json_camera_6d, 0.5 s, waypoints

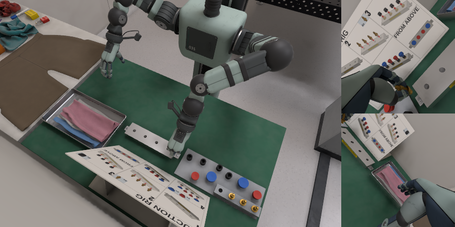R -232 -190 854, 2 52 86, -50 74 -44, 81, tips 12 -11 103, 18 88 105, 4 90 105, -11 90 102. L 15 134 760, 0 53 85, 49 -74 46, 5, tips 13 -28 104, 20 -45 106, 6 -47 105, -9 -36 47. Base. Camera 802, -1 -52 -85
{"right": {"position": [-0.232, -0.190, 0.854], "rotation": [0.865, 0.422, -0.271, -0.501, 0.745, -0.440], "gripper": 0.081, "thumb": [0.012, -0.011, 0.103], "index": [0.018, 0.088, 0.105], "middle": [0.004, 0.090, 0.105], "ring": [-0.011, 0.090, 0.102]}, "left": {"position": [0.015, 0.134, 0.760], "rotation": [-0.872, -0.415, 0.260, 0.490, -0.742, 0.458], "gripper": 0.005, "thumb": [0.013, -0.028, 0.104], "index": [0.020, -0.045, 0.106], "middle": [0.006, -0.047, 0.105], "ring": [-0.009, -0.036, 0.047]}, "base": [0.000, 0.000, 0.000]}

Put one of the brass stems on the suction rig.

{"right": {"position": [-0.232, -0.190, 0.853], "rotation": [0.865, 0.417, -0.279, -0.501, 0.743, -0.443], "gripper": 0.081, "thumb": [0.012, -0.011, 0.103], "index": [0.018, 0.089, 0.104], "middle": [0.004, 0.089, 0.105], "ring": [-0.011, 0.090, 0.102]}, "left": {"position": [-0.013, 0.123, 0.782], "rotation": [-0.868, -0.420, 0.267, 0.497, -0.740, 0.452], "gripper": 0.000, "thumb": [0.015, -0.043, 0.099], "index": [0.018, -0.037, 0.102], "middle": [0.005, -0.039, 0.101], "ring": [-0.008, -0.035, 0.047]}, "base": [0.000, 0.000, 0.000]}
